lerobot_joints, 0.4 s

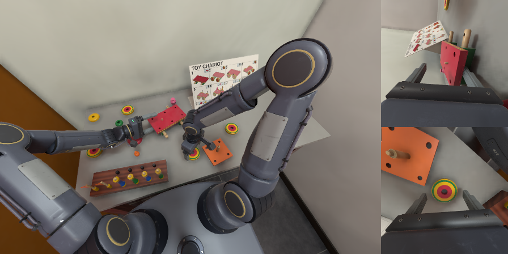R joints -9 27 13 130 -41 39 17, 323 -119 44, 0 0 -100, -63 77 0, 91. L joints 21 53 16 105 80 45 -68, 521 28 74, 33 -92 -22, -8 21 -97, 90. Torso joints 487. Base. Camera 42 -21 669, 54 -17 -82, -29 -96 0
{"right_j1.pos": -8.7, "right_j2.pos": 26.7, "right_j3.pos": 12.8, "right_j4.pos": 129.6, "right_j5.pos": -40.8, "right_j6.pos": 39.1, "right_j7.pos": 16.7, "right_grip.pos": 83, "left_j1.pos": 21.2, "left_j2.pos": 53.1, "left_j3.pos": 15.8, "left_j4.pos": 104.6, "left_j5.pos": 79.8, "left_j6.pos": 45.4, "left_j7.pos": -68.0, "left_grip.pos": 82, "t1.pos": 486.8, "forward.pos": 0.0, "left.pos": 0.0, "turn_left.pos": 0.0}

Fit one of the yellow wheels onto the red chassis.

{"right_j1.pos": -8.7, "right_j2.pos": 26.7, "right_j3.pos": 12.8, "right_j4.pos": 129.6, "right_j5.pos": -40.8, "right_j6.pos": 39.1, "right_j7.pos": 16.7, "right_grip.pos": 83, "left_j1.pos": 21.1, "left_j2.pos": 53.1, "left_j3.pos": 16.1, "left_j4.pos": 104.6, "left_j5.pos": 80.2, "left_j6.pos": 45.2, "left_j7.pos": -68.4, "left_grip.pos": 30, "t1.pos": 486.8, "forward.pos": 0.1, "left.pos": -0.1, "turn_left.pos": 0.0}
